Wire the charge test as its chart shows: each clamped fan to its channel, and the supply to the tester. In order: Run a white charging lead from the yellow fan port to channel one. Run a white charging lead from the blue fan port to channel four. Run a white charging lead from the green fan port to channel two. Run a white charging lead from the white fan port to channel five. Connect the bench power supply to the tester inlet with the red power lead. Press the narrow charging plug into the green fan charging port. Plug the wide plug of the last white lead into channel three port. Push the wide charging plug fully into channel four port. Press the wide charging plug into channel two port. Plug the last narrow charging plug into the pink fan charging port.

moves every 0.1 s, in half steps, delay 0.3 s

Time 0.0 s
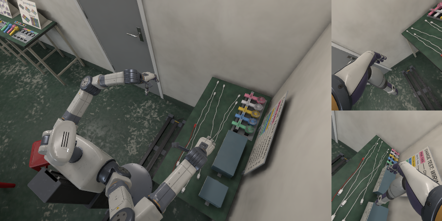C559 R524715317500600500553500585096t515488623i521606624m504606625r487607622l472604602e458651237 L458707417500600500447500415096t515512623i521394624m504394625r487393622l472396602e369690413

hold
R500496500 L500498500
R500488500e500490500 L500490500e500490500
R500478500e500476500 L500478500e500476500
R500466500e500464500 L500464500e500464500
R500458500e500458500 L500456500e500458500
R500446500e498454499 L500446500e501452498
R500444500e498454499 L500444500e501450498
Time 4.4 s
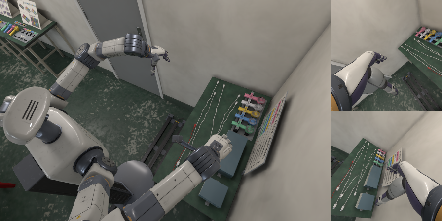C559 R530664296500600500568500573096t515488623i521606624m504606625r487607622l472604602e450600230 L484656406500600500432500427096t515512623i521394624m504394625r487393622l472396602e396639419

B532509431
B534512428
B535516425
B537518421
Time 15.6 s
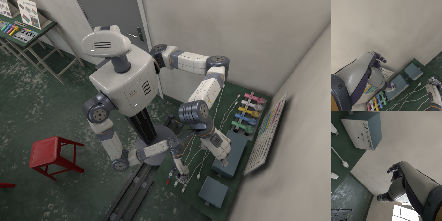C559 R491753285456558431582495443051t515501624i515592625m506543575r490540566l478539560e414737313 L531661296503600503426500568051t515498624i515408625m506456574r490460566l478461560e543641382

R503514497t500510500i500488500 L545568583512500489500t500490500i500512500e542532566
R505514497t500509500i500489500 L546568581512500489500t500491500i500512500e538530566
R505516497t500509500i500495500 L546570581514500488500t500491500i500505500e533528567
R505516497t500501500i500499500 L544568581514500488500t500491500i500505500e529526568
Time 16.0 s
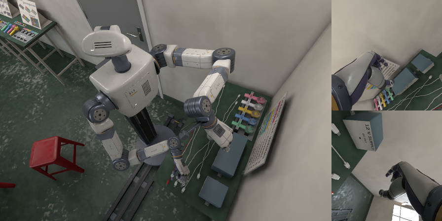C559 R492755285456558431582495443028t515517625i515575625m506543575r490540566l478539560e414738313 L539673312511599510426501568028t515484625i515425625m506456574r490460566l478461560e552643395

R505518497t501509498i501489497m500500498r500500499l501500499 L543568583512500487500t500496499i500506499r500500499e525528569
R505518497t500503500i500498500m500500499l501500500 L544568581512500489500t501485495i502520494m500500497r500500497l501500498e522526572
R505520497t501513497i501489497m500500499r500500499l500500499 L543570583512500489500t500494498i500506498m500500499r500500499l501500500
R506522495t499499501i499504502m500500501r500500501l500500501 L544568581512500489500t501484495i502512495m500500498r500500498l500500498
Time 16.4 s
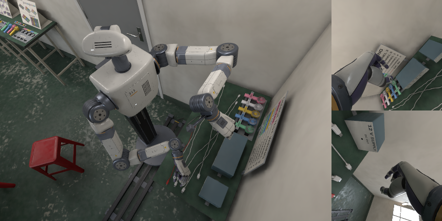C559 R493758284456557431582495443016t515524625i516568625m506543575r490540566l478539560e414738313 L549687329519596518427502568012t515473625i516434625m506456574r490460566l478461560e559649409

R508524496t501510497i501491497m500500499r500500499l500500499 L544568581512500487500t500504501i499494502m500500502r500500501l500500501
R508524496t499495501i499506501m500500501r500500501l500500501 L545568583512500487500t501495499i501505499m500500499r500500499l500500499
R508524496i499505501 L543568583512500487500t499510504i498488504m500500502r500500502l500500501
R506526495t499493502 L545570583512500489500e499522571
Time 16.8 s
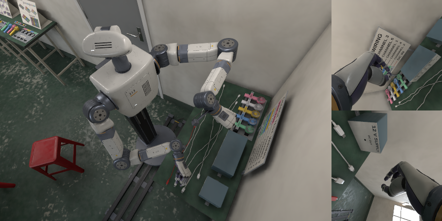C559 R494763284456557431582495443006t515532623i516561625m506543574r490540566l479539560e414738314 L558701346527593526427502568000t516460621i517448621m506456572r490460564l479461558e563655424

R506524495 L544570581512500489500
R506524495l501500500 L546570581512500487500
R505522497 L545570583512500487500t500501500i500499500
R507520498 L545570583512500487500
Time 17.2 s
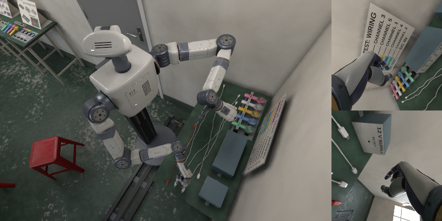C559 R495768283456557431582495443011t515528624i515565625m506543574r490540567l478539560e415739315 L567715363534588533427503568007t515469624i515437625m506456574r490460566l478461559e564661439

R507520498 L545570583512498489500
R508520496 L544570581512500489500
R504520495499500502500 L546570581511500487500
R503518497 L544570581511500487500
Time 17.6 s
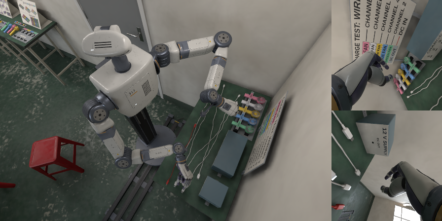C559 R497772282456557431582495443012t515528625i515565625m506543574r490540567l479539560e416739316 L577729380542581541427503569009t515470624i515436625m506456575r490460566l478461559e562666453

R505516497 L544570581511500487500
R505514497 L546570581512500489500
R505514497 L545572583512500489500
R504514499 L546572581512500487500e490512520
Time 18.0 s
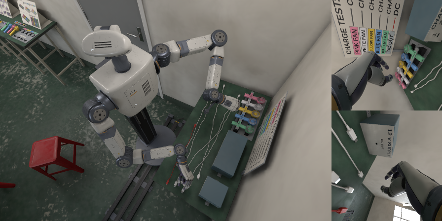C559 R498776281455557431582495443012t515528625i515565625m506543574r490540567l479539560e418739317 L587745399549573548427504569009t515470624i515436625m506456575r490460566l478461559e557672466

R503514499 L544572581511500487500e492514512
R503512497 L545572577510500488500e494518506
R503510497 L544574579510498488500e496524499
R503508499 L542568572510500488500e498526493
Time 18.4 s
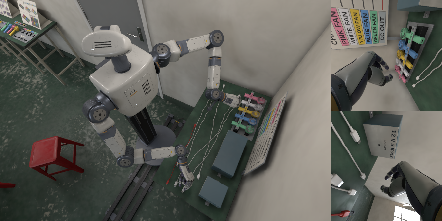C559 R499779281455557431582495443012t515528625i515565625m506543574r490540567l479539560e419739318 L597759415555564553428504569009t515470624i515436625m506456575r490460566l478461559e555675471

R503508499 L537562562509500490500e499528489
R503508497 L533558550507500492500e501528484
R503506497 L525552533504500495500e503528478
R503506499 L517542518503500497500e503524478
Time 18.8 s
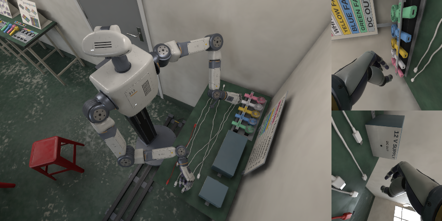C559 R499781281455557431582495443012t515528625i515565625m506543574r490540567l479539560e419739318 L605773431559556558428505569009t515470624i515436625m506456575r490460566l478461559e554680470

R503504499 L511530504e505518477
L505518497e502512488
Le502502494
hold
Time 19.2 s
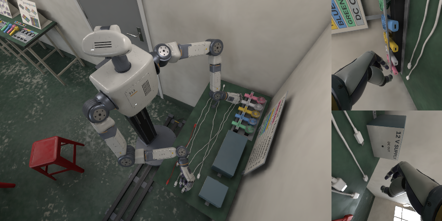C559 R500782280455557431582495443012t515528625i515565625m506543574r490540567l479539560e420739319 L609781435560553560428505569009t515470624i515436625m506456575r490460566l478461559e555684467

hold
hold
hold
Le495504509
